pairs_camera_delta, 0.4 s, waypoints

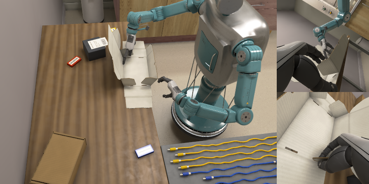R -52 -245 1616, -9 44 89, -25 86 -45, 35, tips 13 46 122, 19 57 121, -2 136 115. L 135 -19 1424, -56 6 82, 25 96 10, 69, tips 15 -5 125, 22 -89 125, 4 -90 125. Base. Camera 1940, 6 -62 -79

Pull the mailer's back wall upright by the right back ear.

R: position x=+0 y=+2 z=+2 rotation rx=+0.9 ry=-6.9 rz=-9.3 grip=-16 thumb thumb_x=+9 thumb_y=+21 thumb_z=-11 index index_x=+1 index_y=-18 index_z=-9 middle middle_x=+6 middle_y=-3 middle_z=+4 | L: position x=+0 y=+0 z=+0 rotation rx=-0.1 ry=+0.0 rz=+0.0 grip=+1 thumb thumb_x=+1 thumb_y=+0 thumb_z=+0 index index_x=+0 index_y=+0 index_z=+0 middle middle_x=+0 middle_y=+0 middle_z=+0 | base forward=+0 left=+0 turn_left=+0.0
